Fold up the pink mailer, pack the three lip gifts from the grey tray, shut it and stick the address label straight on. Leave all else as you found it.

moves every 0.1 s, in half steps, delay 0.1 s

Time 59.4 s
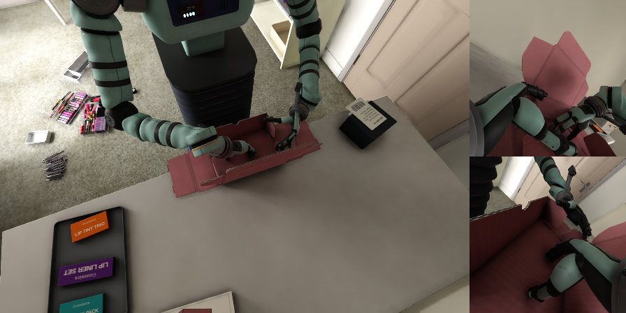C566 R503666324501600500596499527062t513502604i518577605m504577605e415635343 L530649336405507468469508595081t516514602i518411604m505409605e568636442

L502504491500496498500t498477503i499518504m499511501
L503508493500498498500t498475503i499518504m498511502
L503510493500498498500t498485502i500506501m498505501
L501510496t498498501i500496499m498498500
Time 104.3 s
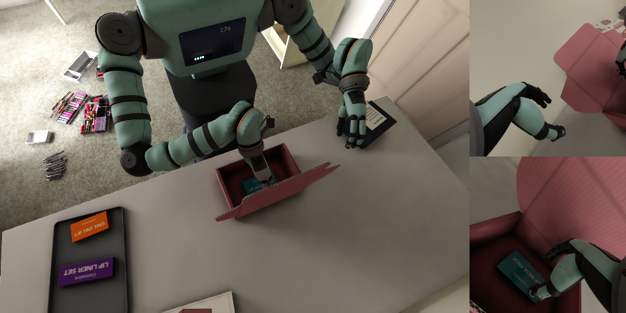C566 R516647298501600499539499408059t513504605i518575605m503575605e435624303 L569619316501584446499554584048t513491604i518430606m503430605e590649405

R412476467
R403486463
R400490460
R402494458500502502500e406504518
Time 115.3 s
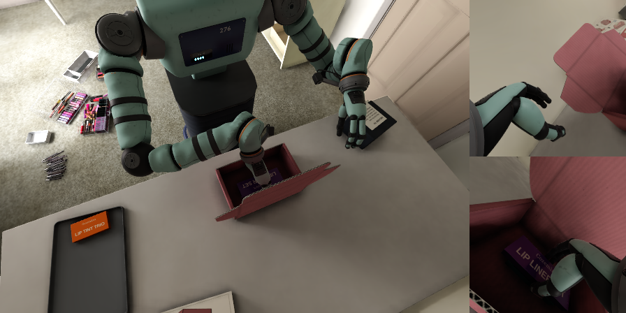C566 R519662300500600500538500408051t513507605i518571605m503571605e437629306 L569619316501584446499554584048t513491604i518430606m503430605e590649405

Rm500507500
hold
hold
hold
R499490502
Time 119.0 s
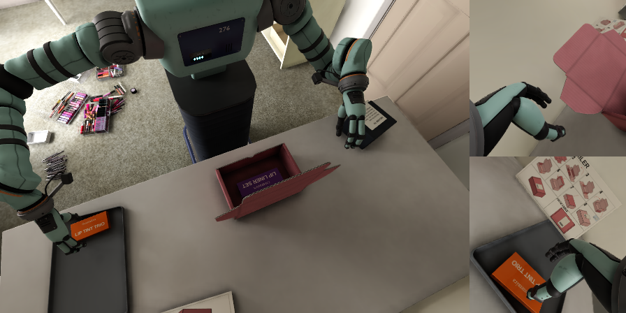C566 R393656262500600500539500408064t513501605i518577605m503578605e353608351 L569619316501584446499554584048t513491604i518430606m503430605e590649405

hold
hold
R503496503
R505496503
hold
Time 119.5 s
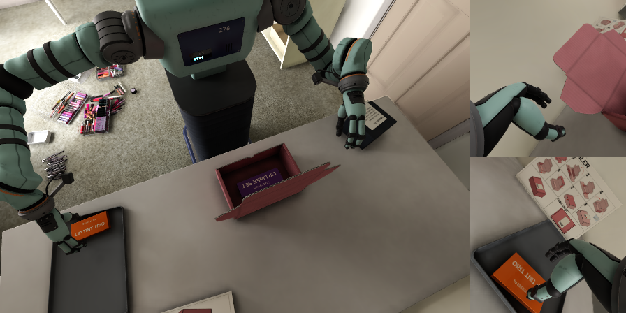C566 R394656263500600500539500408064t513501605i518577605m503578605e353608350 L569619316501584446499554584048t513491604i518430606m503430605e590649405

hold
hold
R504506499493500497500
R505516497486500495500
R505520497486500495500
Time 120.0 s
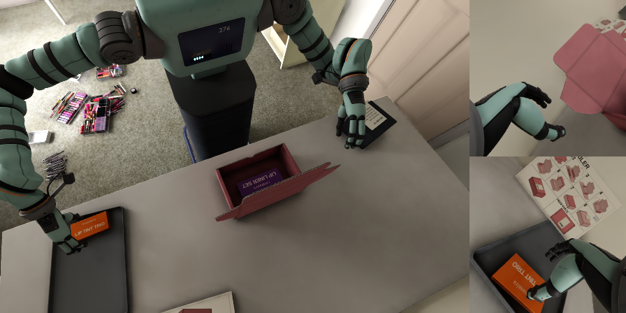C566 R394657262501600497539496408064t513501605i518577605m503578605e353611352 L569619316501584446499554584048t513491604i518430606m503430605e590649405

R505520497489500496500
R504518499493500497500
R502514501
R503506497
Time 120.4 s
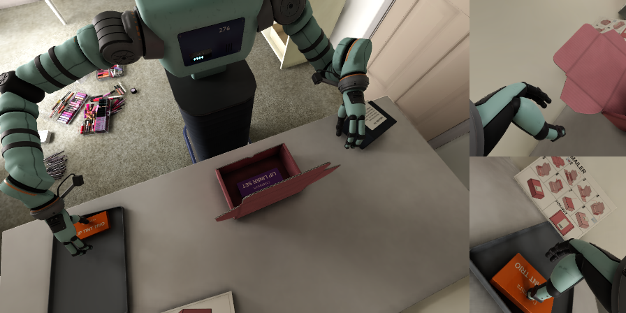C566 R395661261504599490538489408065t513500604i518577605m503578605e354616353 L569619316501584446499554584048t513491604i518430606m503430605e590649405

R504506491
R503506487t501502500
R503504487
R503498493500500500500t501506501
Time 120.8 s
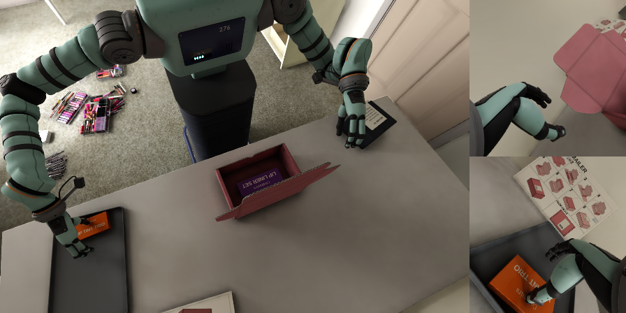C566 R396661259504600491539490408069t512496604i518577605m503578605e355616350 L569619316501584446499554584048t513491604i518430606m503430605e590649404

R499492502t501507501
R495488514504500501500t501506501
R493486522509500502500t500503500
R492490527509500504500t500499500
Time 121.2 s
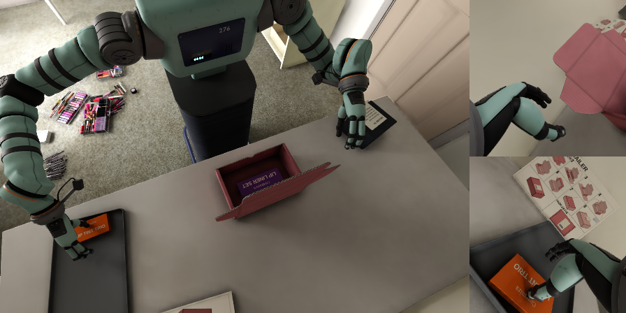C566 R396660260503600494539493408062t513503605i518577605m503578605e354613350 L569619315501584446499554584048t513491604i518430606m503430605e590649404

R491494525510500506500
R495496515507500504500
hold
hold
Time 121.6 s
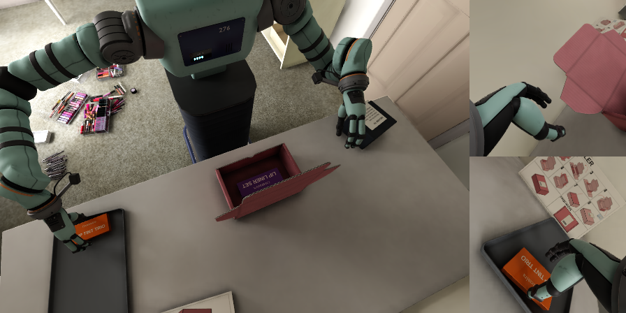C566 R394660264500600500539500408063t513502605i518577605m503578605e353610351 L569619316501584446499554584048t513491604i518430606m503430605e590649405

hold
R492496500
R483498496
R478500495
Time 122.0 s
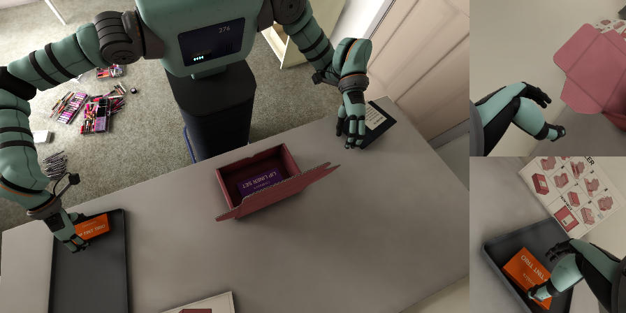C566 R393660263500600500539500408063t513502605i518577605m503578605e353610351 L569619316501584446499554584048t513491604i518430606m503430605e590649405

R476498495
R476498495
R480500494
R489502496
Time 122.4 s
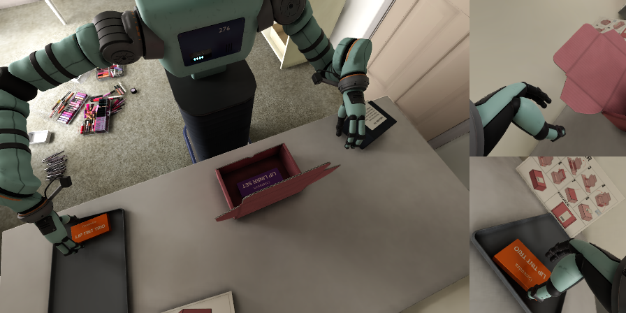C566 R388661261500600500539500408063t513502605i518577605m503578605e353611351 L569619316501584446499554584048t513491604i518430606m503430605e590649405

R498506500
R501510504
R501510504
R500510502
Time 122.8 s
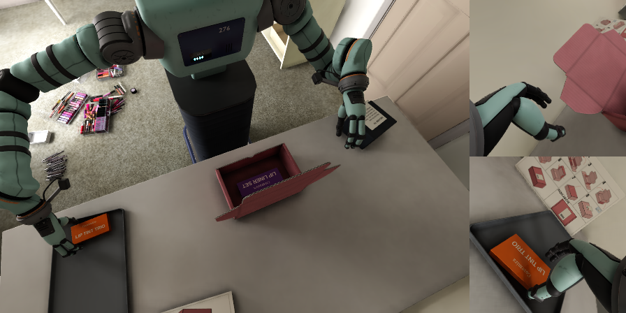C566 R387663261500600500539500408063t513502605i518577605m503578605e354613351 L569619316501584446499554584048t513491604i518430606m503430605e590649405

R500508502
R500504502
hold
hold
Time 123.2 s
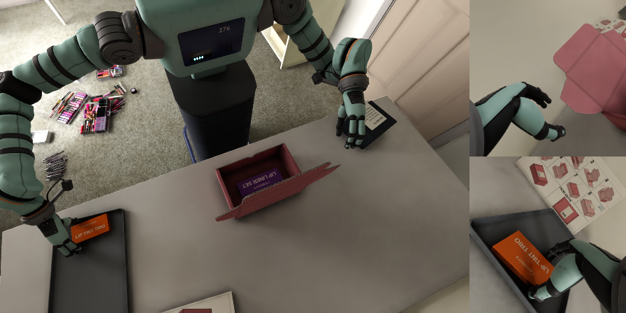C566 R387665261500600500539500408063t513501605i518577605m503578605e354614351 L569619316501584446499554584048t513491604i518430606m503430605e590649405

hold
Rt500504500i500494500m500495500
hold
Ri500494500m500495500
Rt499504500i500494500m500495500
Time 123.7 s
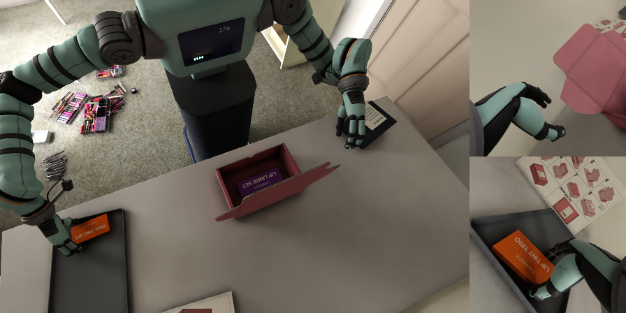C566 R387665261500600500539500408055t513505605i518572605m503573605e354614351 L569619316501584446499554584048t513491604i518430606m503430605e590649405

Ri500495500m500495500
Rt500504500i500495500m500495500
Rt500499500i499500500m500498500
Rt500505500i500497500
Rt500511500i500494500m500498500
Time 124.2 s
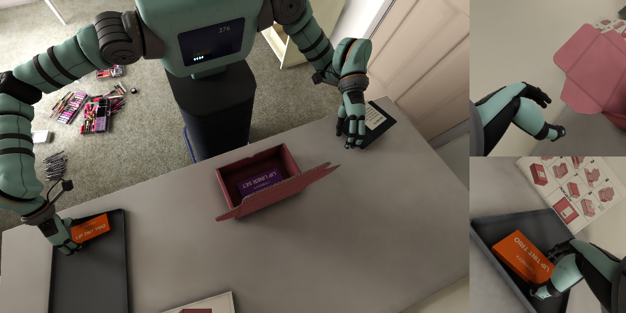C566 R387665261500600500539500408051t513505605i518568605m503569605e354614351 L569619316501584446499554584048t513491604i518430606m503430605e590649405

Rt501515499i500491499m500497499
Rm500496499
Rt501514499i499490499m500495499
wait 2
R503480503
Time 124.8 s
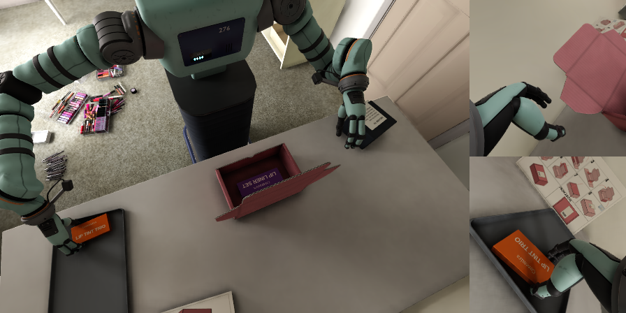C566 R387665261500600500539500408049t513507605i517568605m503569605e354614351 L569619316501584446499554584048t513491604i518430606m503430605e590649405

R505464503
R515450505
R532442505
R555438506
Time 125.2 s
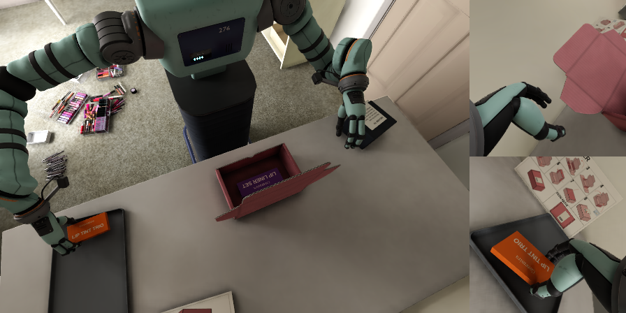C566 R390656261500600500539500408049t513507605i517568605m503569605e353608350 L569619316501584446499554584048t513491604i518430606m503430605e590649405

R574438507
R586442508e510460471
R592450513
R597460518500500498500
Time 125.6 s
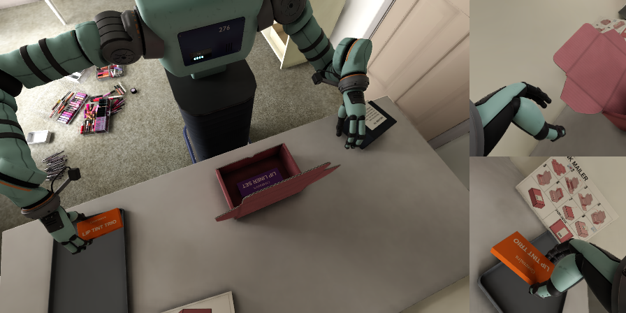C566 R408644263499600500539500408049t513507605i517568605m503569605e355598344 L569619316501584446499554584048t513491604i518430606m503430605e589649405

R598474524
R601482527
R604488531
R604492533
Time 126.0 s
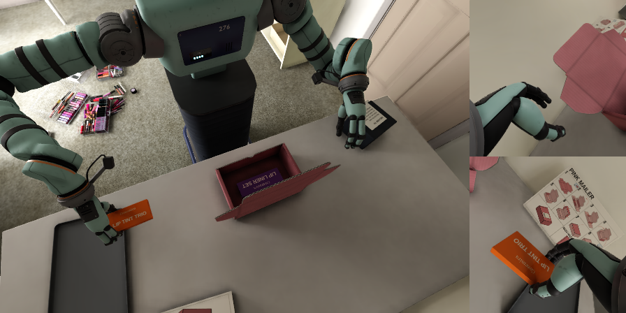C566 R430641269499600499538500408049t513507605i517568605m503569605e361596334 L569619316501584446499554584048t513491604i518430606m503430605e589649405

R604492533
R604492533
R604492533
R604490533e580546430
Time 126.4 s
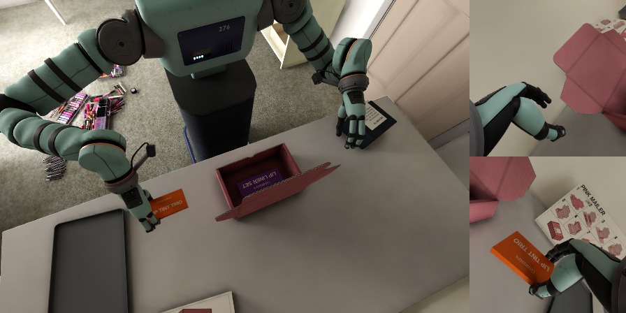C566 R453640276500600500539500408049t513507605i517568605m503569605e373606320 L569619316501584446499554584048t513491604i518430606m503430605e589649405

R604490533
R605494535
R603492537t500514499i500490499
R600494540
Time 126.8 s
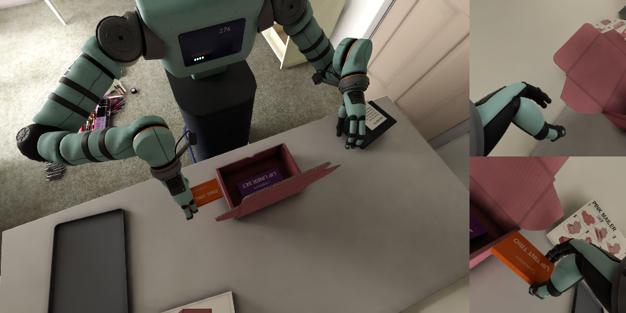C566 R476639283500600500539500408049t513507605i517568605m503569605e394612306 L569619316501584446499554584048t513491604i518430606m503430605e590649404

R600496540
R600496540
R598500539e604508479
R589512537e597518491
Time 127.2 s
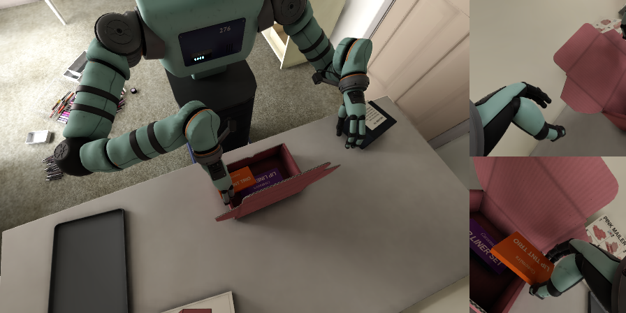C566 R498639292499600500539500408049t512507605i518568605m503569605e417612300 L569619316501584446499554584048t513491604i518430606m503430605e590649405

R578526533
R559544523
R539556516
R518558508
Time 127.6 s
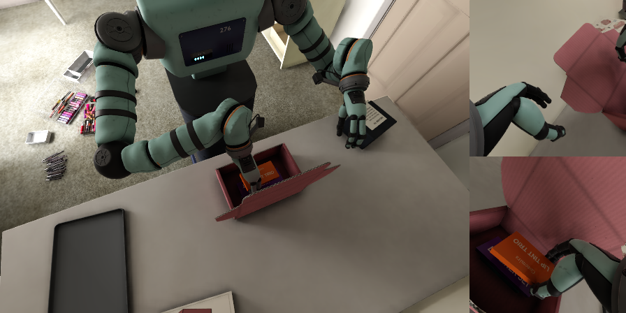C566 R512649297499600500539500408049t512507605i518568605m503569605e431618301 L569619316501584446499554584048t513491604i518430606m503430605e590649405

R505550503
R498536500
R497522503
R499508502
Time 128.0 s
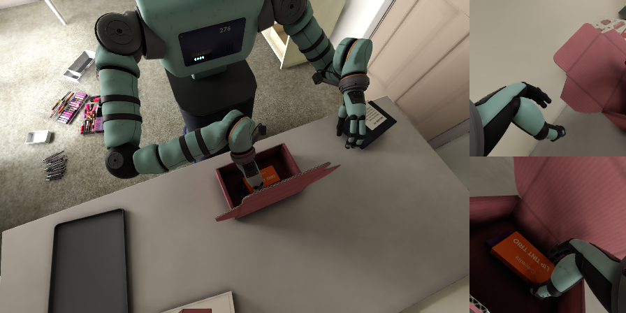C566 R513658297500600500539500408049t512507605i518568605m503569605e431624303 L569619316501584446499554584048t513491604i518430606m503430605e590649405

hold
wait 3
R496496501
R494496499
hold
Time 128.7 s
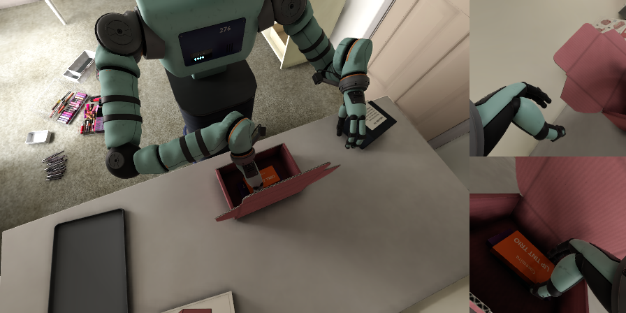C566 R513658297500600500539500408049t512507605i518568605m503569605e431624303 L569619316501584446499554584048t513491604i518430606m503430605e590649405

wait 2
Rt500507500i500495500m500498500
Rt501500500i500499500m500499500
Rt500499500i500501500m500501500
Rt500499500i500502500m500502500
Rt500499500i500502500m500503500
Rt500498500i500503500m500503500
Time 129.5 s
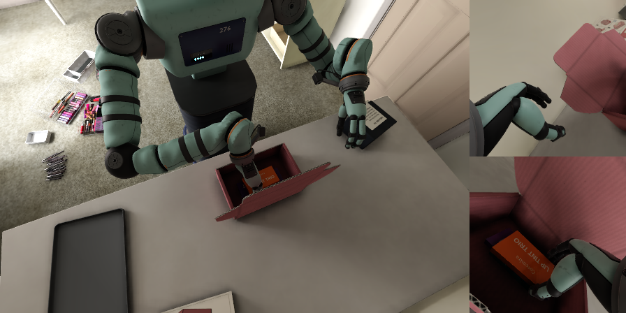C566 R513658297500600500539500408053t512505605i518570606m503571605e430624303 L569619316501584446499554584048t513491604i518430606m503430605e590649405

Rt500492500i500510500m500509500
Rt500487499i500515500m500514500
Rt500487498i500514499m500516500
Ri500508499
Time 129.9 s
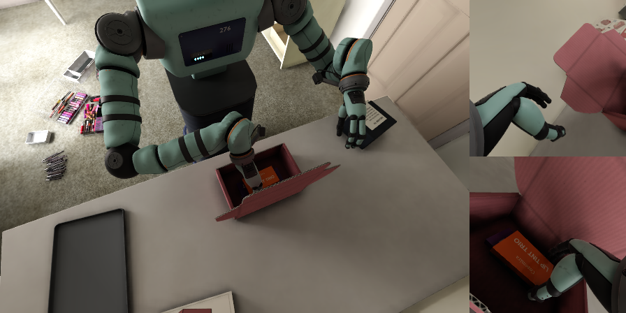C566 R513658297500600500539500408075t512495604i518583606m503582606e430624303 L569619316501584446499554584048t513491604i518430606m503430605e590649405

Ri500504498
Ri500503499
hold
hold
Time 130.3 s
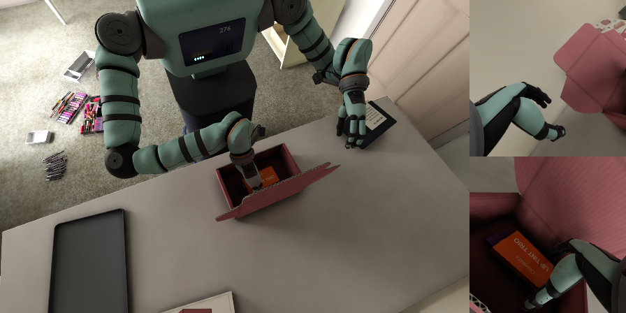C566 R513658297500600500539500408081t512489603i518590604m503590605e430624303 L569619316501584446499554584048t513491604i518430606m503430605e590649405

hold
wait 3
R499492502
R499486502
R496474501
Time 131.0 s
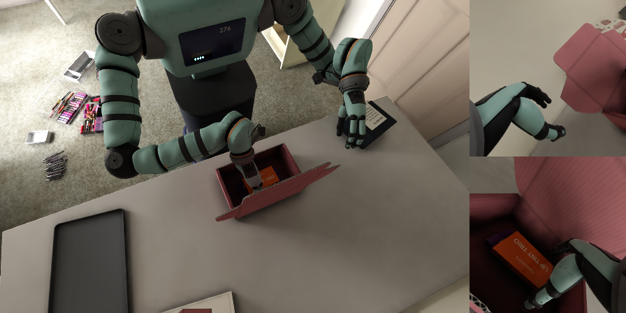C566 R513657297500600500539500408081t512489603i518589604m503590605e431624303 L569619316501584446499554584048t513491604i518430606m503430605e590649405

R496458501
R487446499498502499500
R474442496494506499500
R457450494490508500500 L489488498502498500500
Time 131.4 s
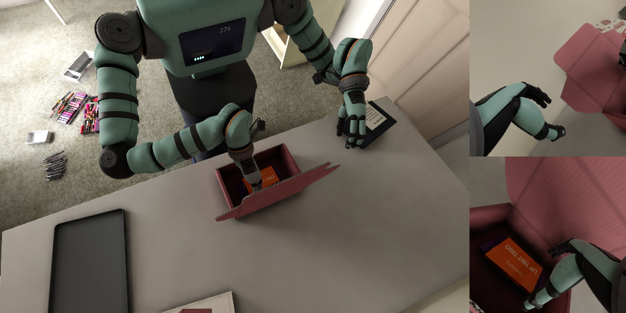C566 R510647296501600497537497407081t512489603i518589604m503590605e429617300 L569619316501584446499554584048t513491604i518430606m503430605e590649405

R438466490486512501500 L478470493504494499500
R433484487484512500500 L464452486506490501500
R441500487485510499500 L453438482506486501500
R459512491490508500500 L446430480508484500500e504422394
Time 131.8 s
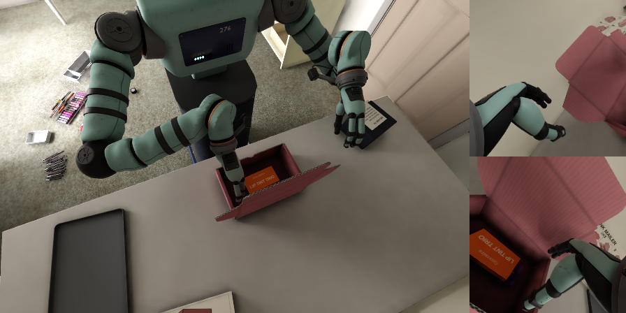C566 R497643293501599486529487405081t512489603i518589604m503590605e419614300 L563611313504586449492551586048t513491604i518430606m503430605e593639391

R477518497494506501500 L444426478510484500500e495410392
R490514500 L443428475509484502500e486404398
R496506501 L444438470507486503500e477408413
L443452460506486501500e465424422
